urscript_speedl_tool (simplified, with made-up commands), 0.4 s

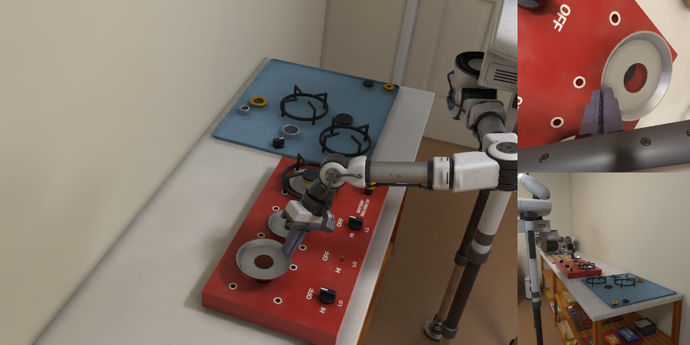R 107 1048 1039, -40 89 -20, -80 -45 -40, 3. Base. Camera 1164, 2 62 78, 100 -4 0

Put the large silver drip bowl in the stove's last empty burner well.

speedl(in_tool([0.010, -0.014, 0.028, -0.01, 0.03, -0.04]), a=5)
rq_move(255)
set_base([0.000, 0.000, 0.000])
